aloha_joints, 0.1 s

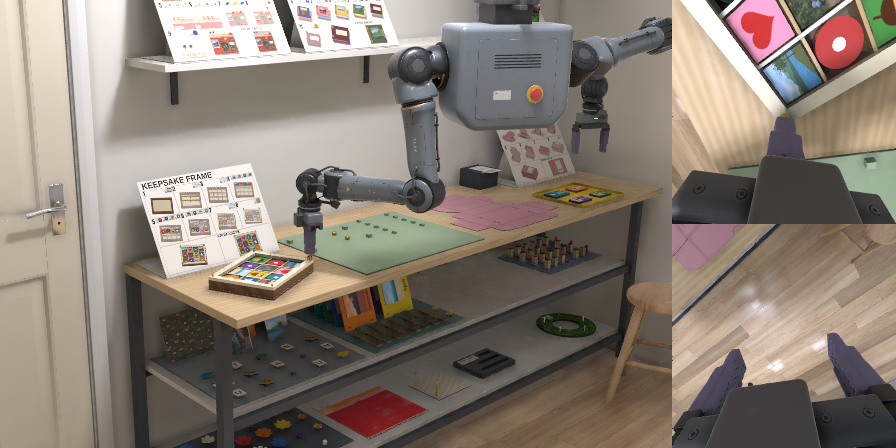R joints -36 106 15 102 -66 9 111, 389 -533 304, 0 0 -100, 0 -100 0, 94. L joints -12 -9 41 108 17 -93 37, 247 470 74, 0 0 -100, 99 10 0, 0. Torso joints 669. Base. Camera -2229 1108 908, 92 -27 -28, -28 -96 1
[-0.201, -0.159, 0.717, 1.876, 0.305, -1.623, 0.640, 0.00, -0.628, 1.856, 0.270, 1.776, -1.157, 0.150, 1.935, 1.00, 0.669, 0.000, 0.000, 0.000]

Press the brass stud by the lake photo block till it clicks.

[-0.200, -0.166, 0.723, 1.868, 0.304, -1.611, 0.633, 0.00, -0.627, 1.856, 0.270, 1.776, -1.157, 0.150, 1.934, 1.00, 0.669, 0.000, 0.000, 0.000]
